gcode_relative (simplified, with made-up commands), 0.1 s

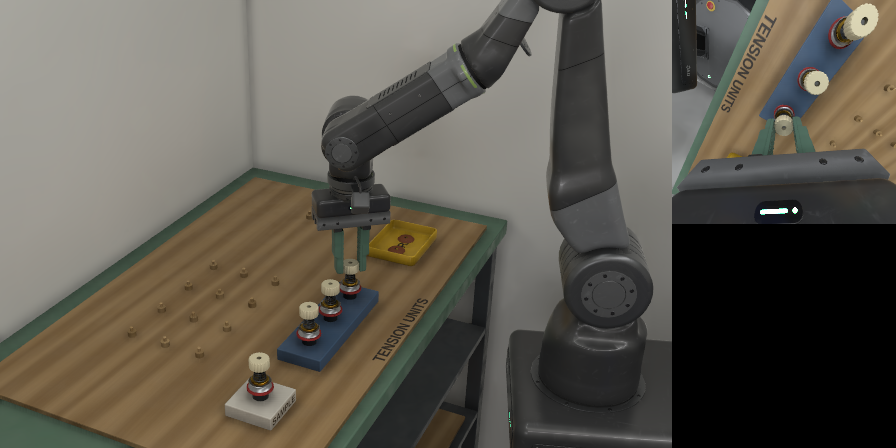R 426 -70 89, 0 0 -100, 94 35 0, 25. Camera 285 1140 780, 12 -88 -46, -99 -14 0

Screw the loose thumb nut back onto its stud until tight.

G91 G1 X0.0 Y0.0 Z0.0 A0.0 B0.0 C-7.5 S12.6
